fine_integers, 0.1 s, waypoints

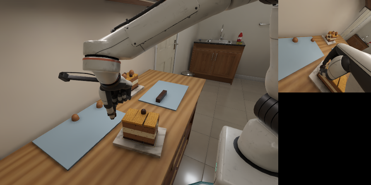R 595 170 173, 1 0 -100, 51 -86 1, 6, tips 22 48 177, 22 88 178, 9 63 95, -14 59 84, -30 57 76. Base. Camera 261 506 509, 46 -75 -47, -85 -52 -1
59511,17013,17271,30266,8289,196,609,2154,4803,17657,2202,8830,17754,911,6254,9473,-1431,5872,8414,-3045,5745,7594,0,0,0

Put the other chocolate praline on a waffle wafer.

55243,14410,18271,30172,8078,-116,0,2054,5302,17457,2321,8360,17631,901,6248,9453,-1466,5911,8396,-2969,5738,7570,6,-46,1
